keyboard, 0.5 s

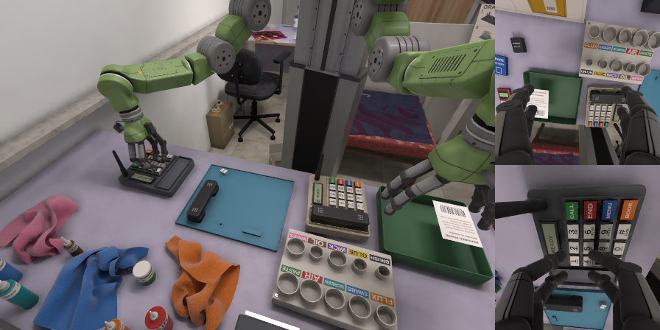R -312 513 581, 16 98 -15, 32 9 94, 32, tips 19 -24 147, 18 24 146, -18 24 147, -18 -24 147. L 324 362 270, 0 100 0, -97 0 22, 126, tips 18 74 147, 18 -74 147, -18 -74 147, -18 74 147. Base. Camera 579, -2 68 74, 100 3 0

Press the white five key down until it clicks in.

R> d2 f18 x1 L> d1
